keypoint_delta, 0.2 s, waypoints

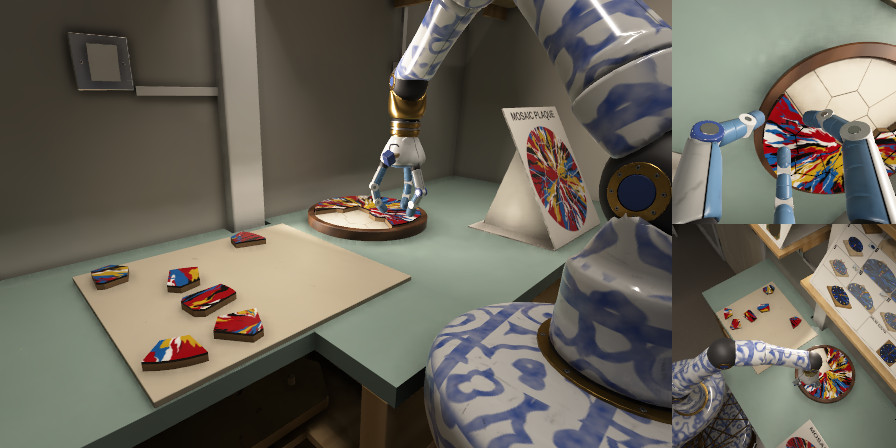R 139 232 810, -1 100 -1, -55 0 84, 50, tips 0 -33 147, 28 16 147, -29 16 146. Base. Camera 294, 0 32 95, 100 -1 0

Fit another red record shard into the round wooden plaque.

R486490478502501492498501510t500496500i504502500m496502500 B500500500
